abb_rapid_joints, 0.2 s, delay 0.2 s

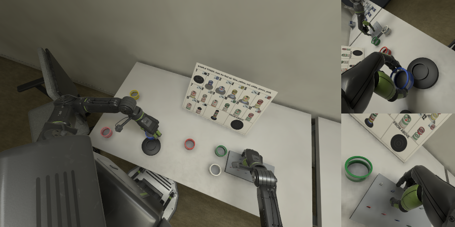R joints 30 65 -46 99 57 -45 16, 489 -350 47, -1 0 -100, 97 25 0, 18, tips 15 24 124, 15 70 125, 7 43 75, -10 40 66, -21 39 60. L joints 30 54 -49 129 72 -66 -25, 309 117 94, 1 1 -100, -11 99 1, 50, tips 15 -12 124, 24 -77 125, 6 -77 125, -10 -43 56, -22 -42 51. Torso joints 460. Base. Camera 161 -123 877, 35 26 -90, 59 -81 0
T_ROB_R: MoveAbsJ [30.0,65.2,-46.0,98.6,57.1,-44.8,16.1], vmax, fine, tool0;
T_ROB_R: g_MoveTo 18.0;
T_ROB_R: Set_thumb [15.1,23.7,124.3];
T_ROB_R: Set_index [14.9,70.0,125.5];
T_ROB_R: Set_middle [6.6,43.5,74.6];
T_ROB_R: Set_ring [-9.6,40.0,66.3];
T_ROB_R: Set_little [-21.4,39.1,59.9];
T_ROB_L: MoveAbsJ [29.9,53.7,-49.2,129.5,72.0,-65.9,-25.2], vmax, fine, tool0;
T_ROB_L: g_MoveTo 49.9;
T_ROB_L: Set_thumb [15.2,-12.3,124.4];
T_ROB_L: Set_index [23.7,-77.4,125.4];
T_ROB_L: Set_middle [5.8,-77.0,125.2];
T_ROB_L: Set_ring [-10.0,-42.8,56.0];
T_ROB_L: Set_little [-22.0,-41.9,50.8];
Set_torso [459.9];
Set_base [0.0,0.0,0.0];

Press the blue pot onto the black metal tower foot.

T_ROB_R: MoveAbsJ [30.0,65.1,-46.0,98.6,57.1,-44.9,16.1], vmax, fine, tool0;
T_ROB_R: g_MoveTo 18.2;
T_ROB_R: Set_thumb [15.2,23.6,124.3];
T_ROB_R: Set_index [14.6,70.1,125.5];
T_ROB_R: Set_middle [6.5,43.5,74.7];
T_ROB_R: Set_ring [-9.7,40.0,66.4];
T_ROB_R: Set_little [-20.9,38.4,59.5];
T_ROB_L: MoveAbsJ [29.7,51.5,-52.4,133.7,71.0,-68.5,-26.3], vmax, fine, tool0;
T_ROB_L: g_MoveTo 34.9;
T_ROB_L: Set_thumb [17.2,-43.4,117.8];
T_ROB_L: Set_index [22.2,-61.0,122.4];
T_ROB_L: Set_middle [5.8,-63.1,121.2];
T_ROB_L: Set_ring [-10.0,-42.5,56.0];
T_ROB_L: Set_little [-21.5,-41.6,50.9];
Set_base [0.0,-0.2,0.0];
